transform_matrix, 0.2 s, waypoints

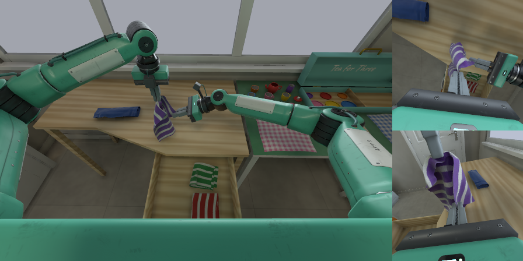R 613 93 891, 0 92 -39, 100 0 1, 2. L 595 147 1000, 0 0 -100, 2 -100 0, 3. Base. Head 0 52. Camera 131 0 1394, 61 0 -79, 0 -100 0
right matrix: -0.009 1.000 0.003 0.613 0.386 0.001 0.922 0.093 0.922 0.010 -0.386 0.891; gripper: 0.002
left matrix: 1.000 0.024 0.005 0.595 0.024 -1.000 -0.001 0.147 0.005 0.002 -1.000 1.000; gripper: 0.003
base: 0.000 0.000 0.000
head: -0.002 0.907

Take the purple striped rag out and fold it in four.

right matrix: -0.006 1.000 0.007 0.613 0.454 -0.003 0.891 0.081 0.891 0.008 -0.454 0.901; gripper: 0.000
left matrix: 0.996 -0.091 0.002 0.595 -0.091 -0.996 -0.002 0.149 0.003 0.002 -1.000 0.999; gripper: 0.001
